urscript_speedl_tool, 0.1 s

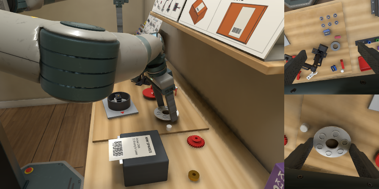R 92 394 608, 26 96 11, -38 0 93, 90. L -108 172 995, 0 100 0, -10 0 99, 128. Camera 433, 0 47 88, 100 0 0

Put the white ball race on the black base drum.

speedl(in_tool([0.126, 0.118, -0.142, 0.00, 0.00, 0.00]), a=5) # right
rq_move(92) # right
speedl(in_tool([0.000, 0.000, 0.000, 0.00, 0.00, 0.00]), a=5) # left
rq_move(0) # left
